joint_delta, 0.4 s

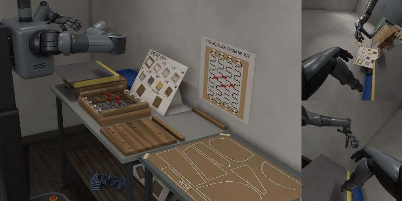R joints 78 35 -75 109 63 -23 22, 483 227 320, 9 46 -88, 15 87 47, 89, tips 17 -6 124, 28 100 125, 6 100 125, -13 40 66. L joints 14 50 42 81 109 -102 -76, 503 502 329, 49 -41 -77, -21 80 -56, 90, tips 17 6 124, 28 -100 125, 6 -100 125, -17 -100 121. Torso joints 733. Base. Camera -582 -1996 960, 52 77 -38, 83 -56 1

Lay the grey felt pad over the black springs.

R501500500501499500502499t500500500i500500500m500500500r500500500 L500500501501500500501500t500500500i500500501m500500500r500500500 T458 B500500500
